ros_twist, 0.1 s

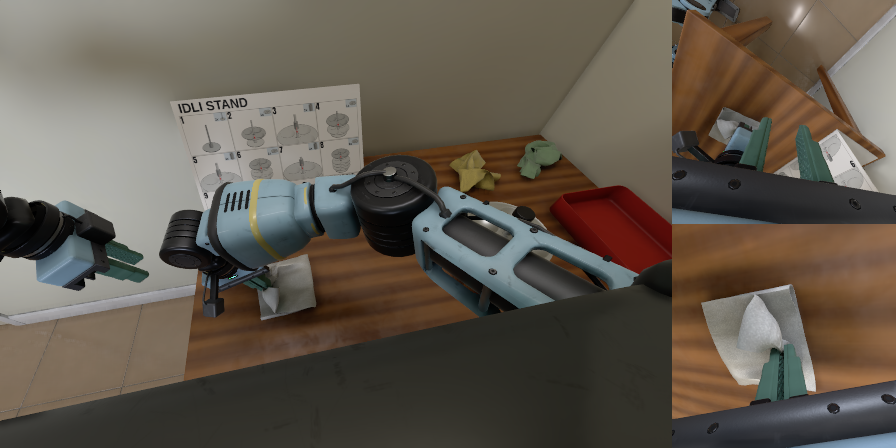R 416 93 29, 1 -32 -95, -6 95 -32, 3. L 419 271 173, 11 -24 -97, 91 41 1, 29. Base. Camera 155 -14 563, 58 -12 -80, -20 -98 0

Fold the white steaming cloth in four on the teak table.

right_twist: {linear: {x: -0.002, y: 0.021, z: -0.006}, angular: {x: 0.00, y: 0.00, z: 0.00}}
right_gripper: {position: 0.012}
left_twist: {linear: {x: 0.000, y: 0.000, z: 0.000}, angular: {x: 0.00, y: 0.00, z: 0.00}}
left_gripper: {position: 0.029}
cmd_vel: {linear: {x: 0.000, y: 0.000}, angular: {z: 0.00}}
